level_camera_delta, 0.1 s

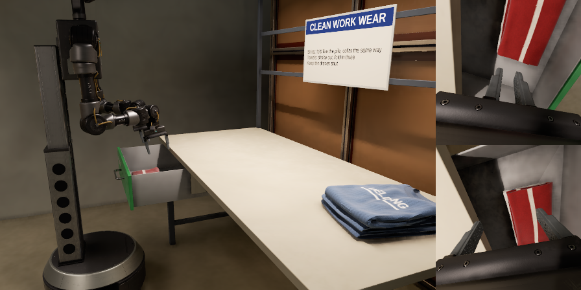R -325 474 1807, 15 99 5, -92 16 -35, 96. L -439 477 2036, 15 99 7, -92 16 -35, 22. Base. Camera 1340, 0 24 97, 100 1 0

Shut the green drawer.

R503487492503500495500 L477499482502500493478 B500500500
